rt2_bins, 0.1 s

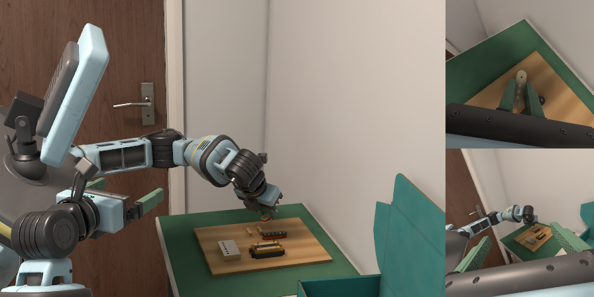R 386 -140 1132, 38 92 -7, 93 -38 3, 110. L 650 335 861, 33 50 -80, 83 -55 0, 18. Camera 599 -1050 1552, -5 94 -35, 100 6 1

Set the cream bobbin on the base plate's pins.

0 128 128 128 128 128 128 0 127 118 130 128 128 115 230
